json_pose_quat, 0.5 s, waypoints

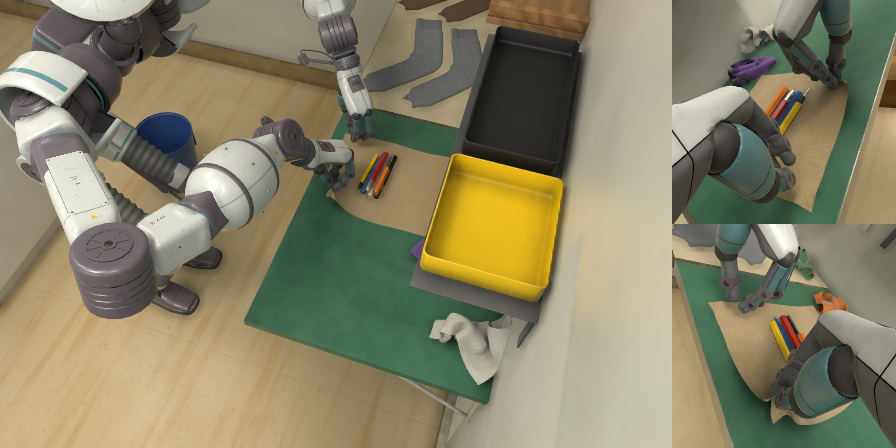R 634 7 841, 4 4 -100, 74 67 5, 0, tips 18 51 154, 30 61 154, 4 59 153. L 637 172 844, 4 -4 -100, -73 68 -5, 3, tips 21 -46 152, 31 -70 155, 6 -69 154. Base. Camera 931 -805 1918, -19 53 -83, 95 32 -1
{"right": {"position": [0.634, 0.007, 0.841], "rotation": [0.010, 0.408, 0.912, 0.025], "gripper": 0.000, "thumb": [0.018, 0.051, 0.154], "index": [0.030, 0.061, 0.154], "middle": [0.004, 0.059, 0.153]}, "left": {"position": [0.637, 0.172, 0.844], "rotation": [0.010, -0.401, 0.916, -0.024], "gripper": 0.003, "thumb": [0.021, -0.046, 0.152], "index": [0.031, -0.070, 0.155], "middle": [0.006, -0.069, 0.154]}, "base": [0.000, 0.000, 0.000]}

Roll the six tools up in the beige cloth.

{"right": {"position": [0.634, 0.007, 0.834], "rotation": [0.009, 0.409, 0.912, 0.025], "thumb": [0.026, 0.088, 0.135], "index": [0.028, 0.037, 0.142], "middle": [0.007, 0.049, 0.147]}, "left": {"position": [0.641, 0.163, 0.840], "rotation": [0.006, -0.397, 0.918, -0.015], "gripper": 0.013, "thumb": [0.022, -0.040, 0.153], "index": [0.030, -0.076, 0.154], "middle": [0.006, -0.076, 0.155]}}
